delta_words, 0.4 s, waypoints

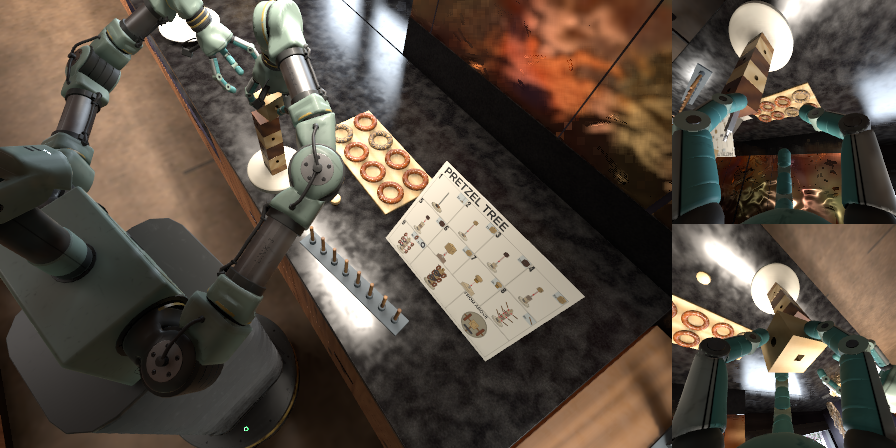R -145 623 694, -19 95 25, -63 -32 71, 52, tips 0 -28 147, 34 15 149, -33 15 150. L -253 681 864, 46 88 -8, -45 31 83, 75, tips 0 28 146, 48 -27 146, -47 -27 147. Base. Camera 1888, 1 87 50, 100 -1 0

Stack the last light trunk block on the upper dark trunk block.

R left 37 up 6 away 63 tipaway 1 cw 9 tipleft 3 close 15t500500500i487498498m513498497 Lt500500500i500500501m500500500 B500500500
